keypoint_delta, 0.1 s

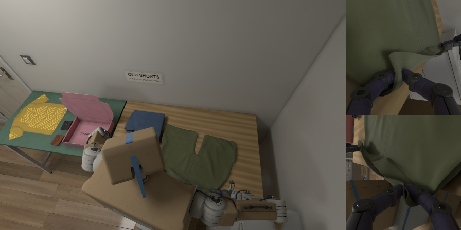R 188 1298 349, -75 56 35, 58 81 -5, 0, tips 0 -5 147, 0 8 148. L -127 1301 488, 85 50 -15, 40 -81 -43, 0, tips 0 4 146, 0 -11 147. Base. Camera 2144, -4 80 60, 100 5 0

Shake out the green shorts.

R500499498t500527482i500460470 L500499498t500475483i500540474 B500500500
